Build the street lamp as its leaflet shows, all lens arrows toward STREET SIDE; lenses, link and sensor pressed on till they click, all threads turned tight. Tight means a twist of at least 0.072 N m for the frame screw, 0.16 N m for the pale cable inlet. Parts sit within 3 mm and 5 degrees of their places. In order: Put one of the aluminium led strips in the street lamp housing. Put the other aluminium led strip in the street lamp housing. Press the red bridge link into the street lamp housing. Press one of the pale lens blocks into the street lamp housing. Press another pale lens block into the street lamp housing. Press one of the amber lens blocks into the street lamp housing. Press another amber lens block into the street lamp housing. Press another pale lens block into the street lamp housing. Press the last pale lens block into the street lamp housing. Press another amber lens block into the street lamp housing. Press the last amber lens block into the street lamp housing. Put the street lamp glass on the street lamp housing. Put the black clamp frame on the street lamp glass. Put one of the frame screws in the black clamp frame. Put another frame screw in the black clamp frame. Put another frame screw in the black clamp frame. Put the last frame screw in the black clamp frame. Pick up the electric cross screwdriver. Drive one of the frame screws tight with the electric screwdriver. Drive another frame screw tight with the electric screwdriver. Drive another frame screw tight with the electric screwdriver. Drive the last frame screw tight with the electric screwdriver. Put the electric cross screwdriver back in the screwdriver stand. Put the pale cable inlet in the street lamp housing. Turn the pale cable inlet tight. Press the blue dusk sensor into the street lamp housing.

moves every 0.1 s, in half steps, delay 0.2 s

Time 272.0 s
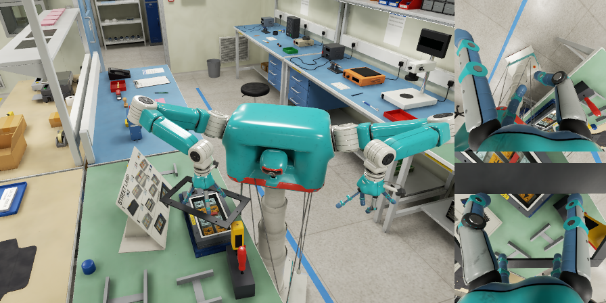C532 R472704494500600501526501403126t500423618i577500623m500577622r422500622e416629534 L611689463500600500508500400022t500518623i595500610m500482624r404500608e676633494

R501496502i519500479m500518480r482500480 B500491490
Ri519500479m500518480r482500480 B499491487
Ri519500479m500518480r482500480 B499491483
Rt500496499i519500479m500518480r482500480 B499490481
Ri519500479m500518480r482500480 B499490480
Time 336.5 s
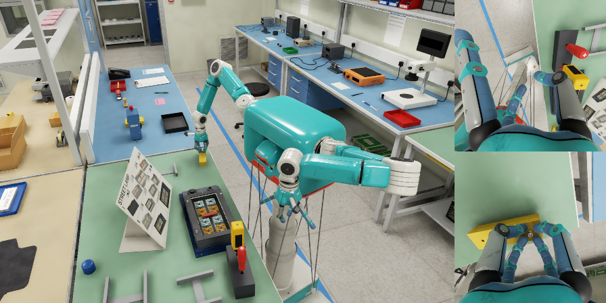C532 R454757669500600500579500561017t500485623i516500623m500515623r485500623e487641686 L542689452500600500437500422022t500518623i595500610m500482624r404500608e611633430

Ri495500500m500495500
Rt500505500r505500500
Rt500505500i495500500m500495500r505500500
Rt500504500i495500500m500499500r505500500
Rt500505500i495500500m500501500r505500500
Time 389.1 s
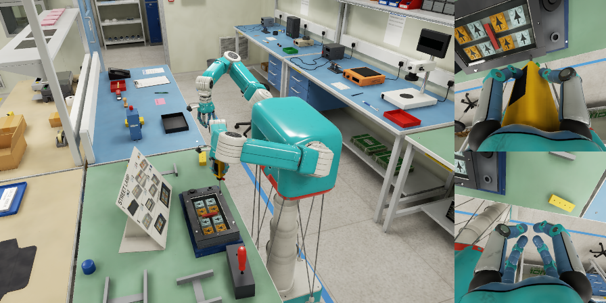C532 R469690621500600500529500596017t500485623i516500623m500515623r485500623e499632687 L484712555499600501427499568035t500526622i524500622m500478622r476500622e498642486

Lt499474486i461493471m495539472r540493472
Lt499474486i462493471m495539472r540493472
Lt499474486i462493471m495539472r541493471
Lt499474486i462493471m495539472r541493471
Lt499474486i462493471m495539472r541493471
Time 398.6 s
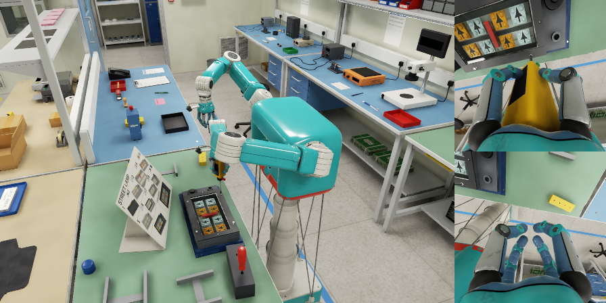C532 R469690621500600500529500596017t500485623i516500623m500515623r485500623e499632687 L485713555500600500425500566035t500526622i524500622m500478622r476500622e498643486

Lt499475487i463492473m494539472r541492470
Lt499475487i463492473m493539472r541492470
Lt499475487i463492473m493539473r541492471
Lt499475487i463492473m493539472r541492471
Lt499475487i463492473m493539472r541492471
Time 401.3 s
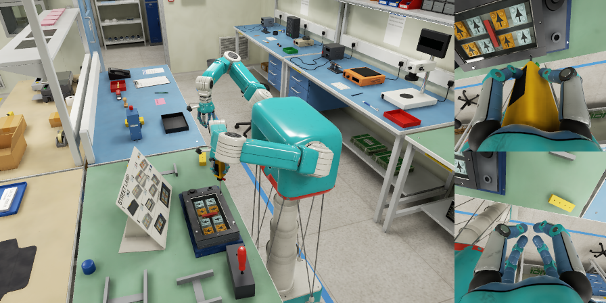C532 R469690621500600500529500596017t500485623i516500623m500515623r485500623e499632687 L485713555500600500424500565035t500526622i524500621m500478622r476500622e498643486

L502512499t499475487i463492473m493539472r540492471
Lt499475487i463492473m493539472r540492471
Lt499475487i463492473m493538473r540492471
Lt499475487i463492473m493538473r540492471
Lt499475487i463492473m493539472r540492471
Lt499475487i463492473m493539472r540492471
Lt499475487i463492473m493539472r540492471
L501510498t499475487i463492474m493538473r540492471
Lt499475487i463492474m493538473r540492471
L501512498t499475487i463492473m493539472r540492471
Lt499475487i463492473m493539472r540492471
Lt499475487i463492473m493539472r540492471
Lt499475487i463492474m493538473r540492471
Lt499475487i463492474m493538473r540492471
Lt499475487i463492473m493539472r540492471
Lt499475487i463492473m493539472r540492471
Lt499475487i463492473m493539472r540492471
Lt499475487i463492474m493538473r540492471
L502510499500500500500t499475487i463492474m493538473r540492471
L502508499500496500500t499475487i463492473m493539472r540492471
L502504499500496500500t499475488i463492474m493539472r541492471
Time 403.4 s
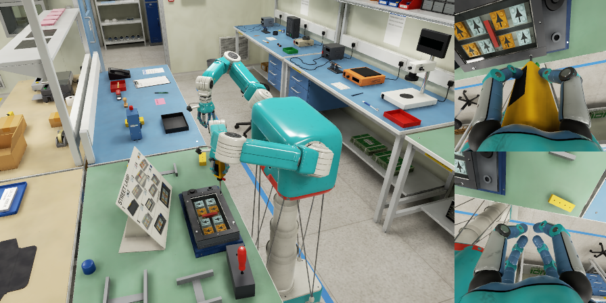C532 R469690621500600500529500596017t500485623i516500623m500515623r485500623e499632687 L485713555500600500424500565035t500526622i524500622m500478622r476500622e498643486

L502502501498496499500t499475488i463492474m493539472r541492471
L502498501t499475487i463492473m493539471r541492470
L502492501t499475487i463492474m493540471r541492470
L501488498t499475487i463492473m493540470r541492470
L500484500t499475487i463492474m493540470r541492470
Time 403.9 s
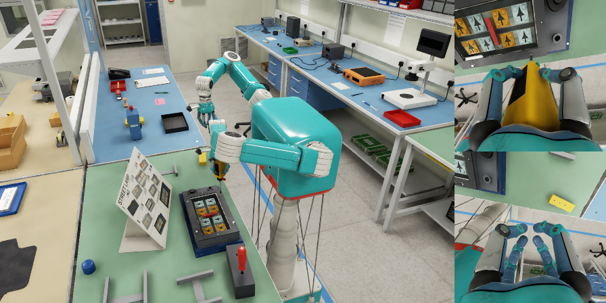C532 R469690621500600500529500596017t500485623i516500623m500515623r485500623e499632687 L485713555500600500421500562035t500526622i524500622m500478622r476500622e498642486

L502480501t499475487i463492473m493540469r541492469
L502482501t499475487i463492474m493540470r541492470
Lt499475487i463492474m493540470r541492470
Lt499475487i463492474m493540470r541492470
Lt499475487i463492474m493540470r541492470
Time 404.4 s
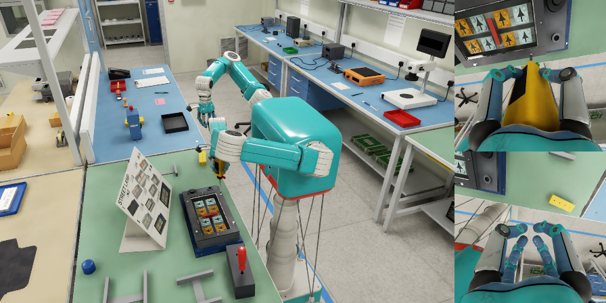C532 R469690621500600500529500596017t500485623i516500623m500515623r485500623e499632687 L485710555500600500422500562035t500526622i524500622m500478622r476500622e498641486

Lt499475487i463492474m493540470r541492470
Lt499475487i463492474m493540470r541492470
Lt499475487i463492474m493540470r541492470
Lt499475487i463492474m493540470r541492470
L502498501t499475487i463492474m493540470r541492470
Lt499475487i463492474m493540470r541492470
Lt499475487i463492474m493540470r541492470
Lt499475487i463492474m493540470r541492470
Lt499475487i463492474m493540470r541492470
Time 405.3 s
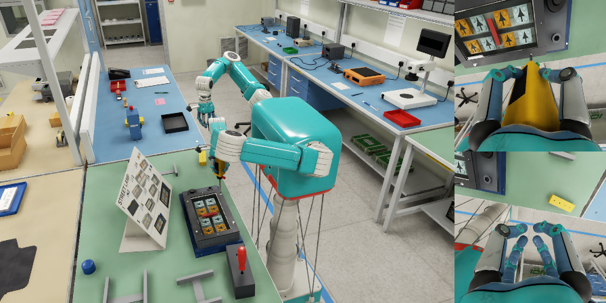C532 R469690621500600500529500596017t500485623i516500623m500515623r485500623e499632687 L485710555500600500422500562035t500526622i524500622m500478622r476500622e498641486

L502492501t499475487i463492474m493540470r541492470
L502488501t499475487i463492474m493540470r541492470
L505480489500496500500t499475487i463492474m493540470r541492470
L512472466500490500500t499475487i463492474m493540470r541492470
L520472437502480501500t499475487i463492474m493540470r541492470
L531482407502470501500t499475487i463492474m493540470r541492470
L537490388500464500500t499475487i463492474m493540470r541492470
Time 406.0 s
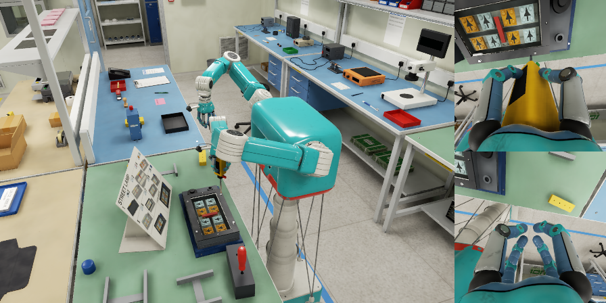C532 R469690621500600500529500596017t500485623i516500623m500515623r485500623e499632687 L486707551500600500419500558035t500526622i524500622m500478622r476500622e499639483

L537492382498464499500t499475487i463492474m493540470r541492469
L536492385498464499500t499475487i463492474m493540470r541492469
L536492390498464499500t499475487i463492474m493540470r541492470
L532496405500470500500t499475487i463492474m493540470r541492470
L525502430500478500500t499475487i463492474m493540470r541492470e550496442
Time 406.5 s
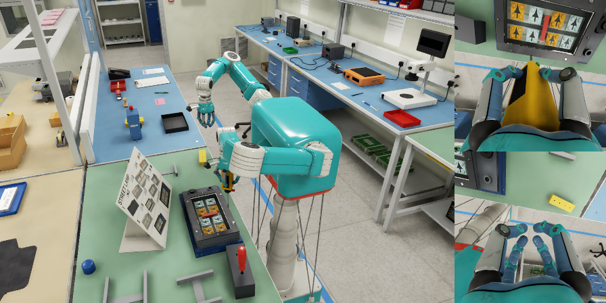C532 R469690621500600500529500596017t500485623i516500623m500515623r485500623e499632687 L495705521500600501404499529035t500526622i524500622m500478622r476500622e510634455

L514504458498486499500t499475487i463492474m493540470r541492469
Lt499475487i463492474m493540470r541492469
Lt499475487i463492474m493540470r541492470
L502496501t499475487i463492474m493540470r541492470
Lt499475487i463492474m493540470r541492470
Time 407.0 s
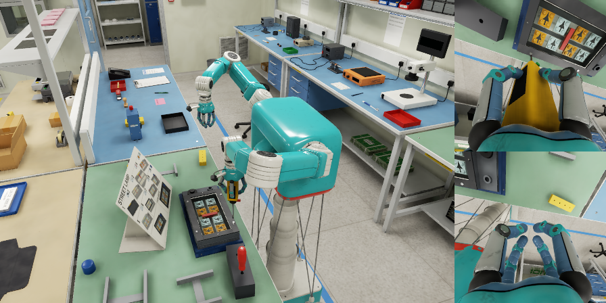C532 R469690621500600500529500596017t500485623i516500623m500515623r485500623e499632687 L499706508499600500401499514035t500526622i524500622m500478622r476500622e521634441

L502500501t499475487i463492474m493540470r541492470
L502510501t499475487i463492474m493540470r541492470
L502516501501500498500t499475487i463492474m493540470r541492470
L502516501t499475487i463492474m493540470r541492470
L502510501t499475487i463492474m493540470r541492470
L502502501t499475487i463492474m493540470r541492470
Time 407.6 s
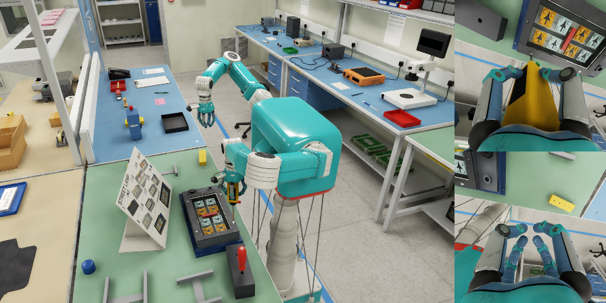C532 R469690621500600500529500596017t500485623i516500623m500515623r485500623e499632687 L499708508500600500401500515035t500526622i524500622m500478622r476500622e520635441

Lt499475487i463492474m493540470r541492470
Lt499475487i463492474m493540470r541492470
Lt499475487i463492474m493540470r541492470
L502498501t499475487i463492474m493540470r541492470
L502504501t499475487i463492474m493540470r541492470
L502508501t499475487i463492474m493540470r541492470
L502510501t499475487i463492474m493540470r541492470
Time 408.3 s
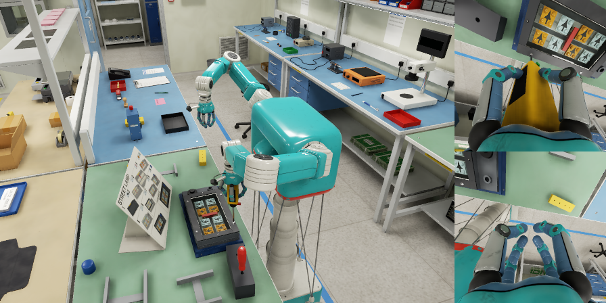C532 R469690621500600500529500596017t500485623i516500623m500515623r485500623e499632687 L499710508500600500401500514035t500526622i524500622m500478622r476500622e520636441

L502512501t499475487i463492474m493540470r541492470
Lt499475487i463492474m493539471r541492471
Lt499475487i463492474m493539472r541492471
Lt499475487i464492474m493539472r541492470
L502510499t499475487i464492474m493539472r541492470
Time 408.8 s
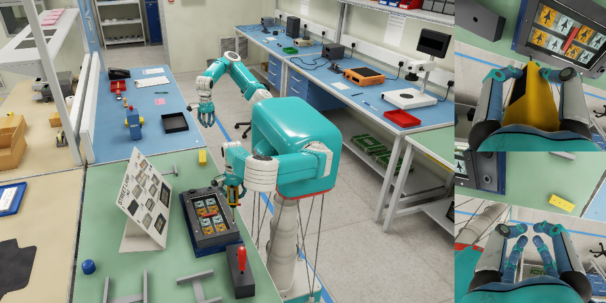C532 R469690621500600500529500596017t500485623i516500623m500515623r485500623e499632687 L499712508500600500401500514035t500526622i524500622m500478622r476500622e519637441

Lt499475487i464492474m493539471r541492470
Lt499475487i464492474m493539471r541492470
Lt499475488i464492475m493539472r541492471
Lt499475487i464492475m493539472r541492471
Lt499475487i464492475m493539472r541492471
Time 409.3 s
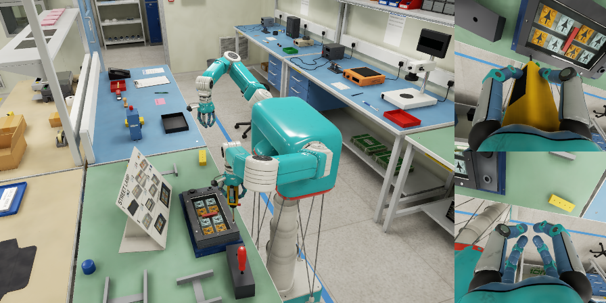C532 R469690621500600500529500596017t500485623i516500623m500515623r485500623e499632687 L499712508500600500401500514035t500526622i524500621m500478622r476500622e519637441

L502510499t499475487i464492474m493539471r541492470
Lt499475487i464492474m493539471r541492470
Lt499475487i464492475m493539472r541492471
Lt499475487i464492475m493539472r541492471
L502510499t499475487i464492475m493539472r541492470
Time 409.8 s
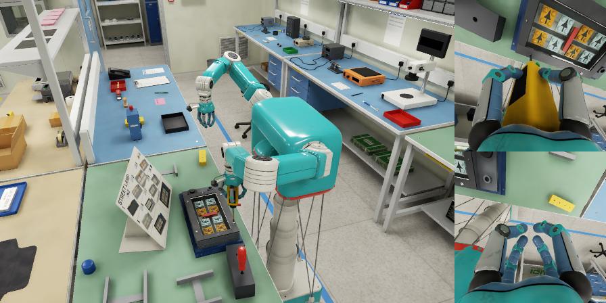C532 R469690621500600500529500596017t500485623i516500623m500515623r485500623e499632687 L499712508500600500401500514035t500526622i524500621m500478622r476500622e519637441

Lt499475487i464492474m493539471r541492470
Lt499475487i464492474m493539471r541492470
Lt499475487i464492475m493539472r541492471
L502510499t499475487i464492475m493539472r541492471
Lt499475487i464492475m493539472r541492470
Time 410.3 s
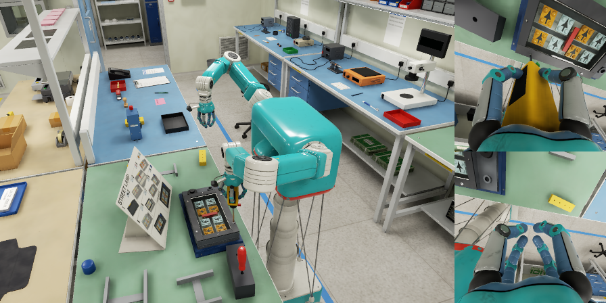C532 R469690621500600500529500596017t500485623i516500623m500515623r485500623e499632687 L499712508500600500401500514035t500526622i524500621m500478622r476500622e519638441

Lt499475487i464492475m493539472r541492470
L502510499t499475487i464492475m493539471r541492470
Lt499475487i464492475m493539472r541492471
Lt499475487i464492475m493539472r541492471
Lt499475487i464492475m493539472r541492470
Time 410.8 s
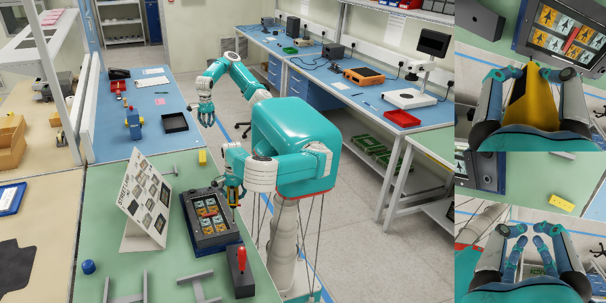C532 R469690621500600500529500596017t500485623i516500623m500515623r485500623e499632687 L499713508500600500401500514035t500526622i524500621m500478622r476500622e519638441

L502510499t499475487i464492475m493539471r541492470
Lt499475487i464492475m493539471r541492470
Lt499475487i464492475m493539472r541492471
Lt499475487i464492475m492539472r541492471
L502510499t499475487i464492475m493539472r541492471
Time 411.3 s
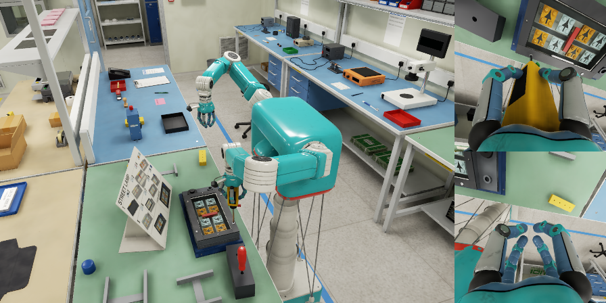C532 R469690621500600500529500596017t500485623i516500623m500515623r485500623e499632687 L499713508500600500401500514035t500526622i524500621m500478622r476500622e519638441

Lt499475487i464492475m493539472r541492470
Lt499475487i464491475m492539472r541492471
Lt499475487i464491475m493539472r541492471
Lt499475487i464491475m492539472r540492471
Lt499475487i464491475m492538472r540492471
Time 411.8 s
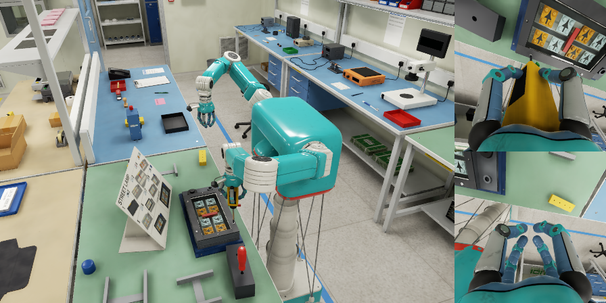C532 R469690621500600500529500596017t500485623i516500623m500515623r485500623e499632687 L499713508500600501401500514035t500526622i524500621m500478622r476500622e519638441

Lt499475487i464491475m492538472r540492471
Lt499475487i464491475m492539472r540492471
Lt499475487i464491475m492538473r540492471
Lt499475487i464491475m492538473r541492471
Lt499475487i464491475m492538473r541492471
Lt499475487i464491475m492539472r540492471
Lt499475487i464491475m492539472r540492471
Lt499475487i464491475m492538472r540492471
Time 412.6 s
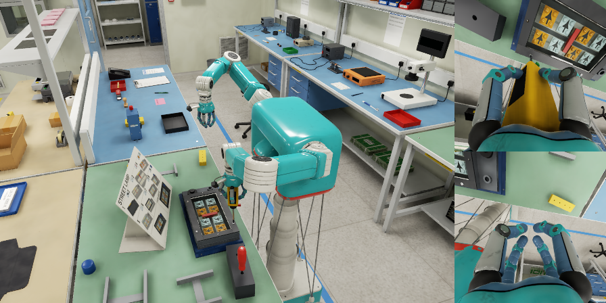C532 R469690621500600500529500596017t500485623i516500623m500515623r485500623e499632687 L499713508500600501401500512035t500526622i524500621m500478622r476500622e519638441

Lt499475487i464491475m492538473r541492471
Lt499475487i464491475m492538473r541492471
Lt499475487i464491475m492539472r541492471
Lt499475487i464491475m492539472r540492471
Lt499475487i464491475m492539472r540492471
Lt499475487i464491475m492538473r541492471
L502510499500502500500t499475487i464491475m492538473r541492471
L502508499498498499500t499475487i464491475m492539472r541492471
L502504499498496499500t499475487i464491475m492539472r541492471
L502502501501496498500t499475487i464491475m492539472r541492471
